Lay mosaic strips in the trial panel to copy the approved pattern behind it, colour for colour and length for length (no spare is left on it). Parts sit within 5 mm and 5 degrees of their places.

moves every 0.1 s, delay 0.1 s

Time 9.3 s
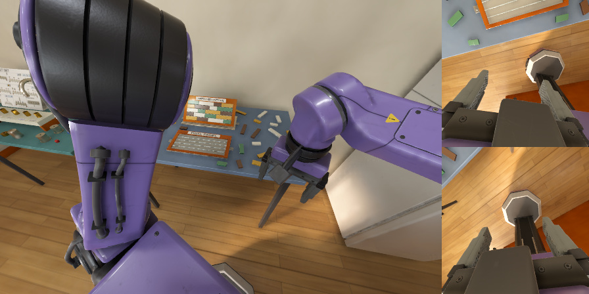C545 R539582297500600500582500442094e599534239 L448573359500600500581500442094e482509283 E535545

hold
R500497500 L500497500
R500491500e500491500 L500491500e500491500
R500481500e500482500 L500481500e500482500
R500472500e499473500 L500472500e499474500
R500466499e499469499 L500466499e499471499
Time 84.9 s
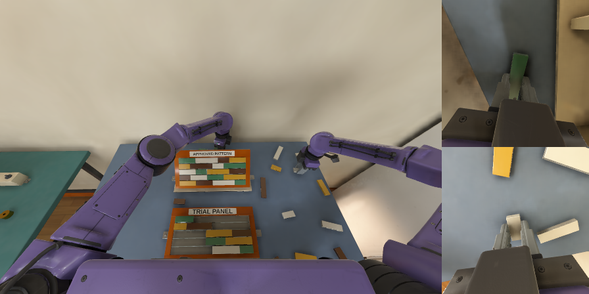C552 R599662342500600500511500599022e623562275 L503662372500600500464500407022e457581307 E500552

R468475479499498499500 L464470501500493500500e456470507
R455478472498498500500e501487493 L446474501500491500500
R445482466497498500500e497488499 L433481500500489500500
R440487463497498500500e494489503 L426485499500487500500
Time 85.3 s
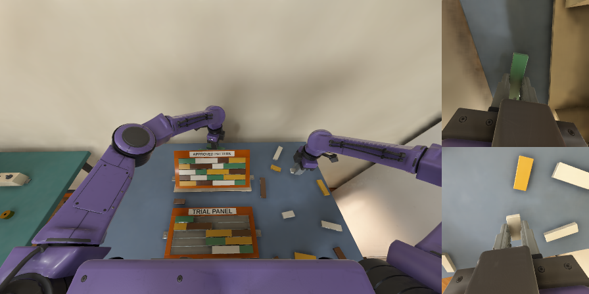C552 R589655336500600499509501600022e624558273 L492653372500600500471500404022e446572309 E500552

R439490462497498500500e490487509 L425488497500487500500
R439494461497498500500e487487514 L425489494499487500500
R439496461497498501500 L426489490499487500500
R439498461497498501500 L425489486499487500500
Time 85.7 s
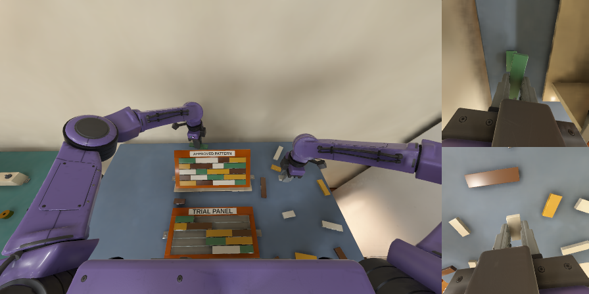C552 R571651324501600497507503600022e622553274 L470649372500600501484501401022e426565308 E500552

R439499461497498501500 L427488482500487500500
R439500461497498500500 L428488476500487500500
R439501460497498500500e463489532 L432488469499487500500
R439502461497498501500e459492533 L435489462499487500500
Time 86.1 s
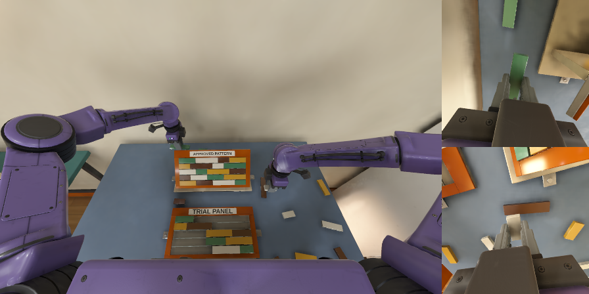C552 R552651313501600494505506600022e614548282 L447646366500600501498501400022e409558301 E500552

R439503461497498501500e456495533 L439491456499486500500
R439504461497498501500e451496533 L444494449499487500500
R438504460497498501500e446498532 L449497443499487500500
R438505460497498501500e442500529 L455501439499487501500
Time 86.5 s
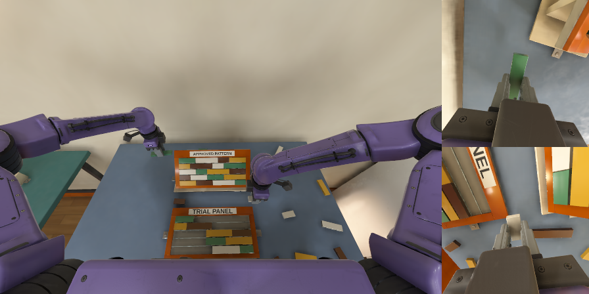C552 R534652301501600491503509600022e600546292 L428643353500600501513501401022e392553288 E500552

R438505461497498501500e439502526 L461505435499487501500
R439505462497498501500e438505522 L466509433499487501500
R441505463497498501500e439507518 L472513434499488500500
R445505465497498501500e442509514 L478516438499488500500
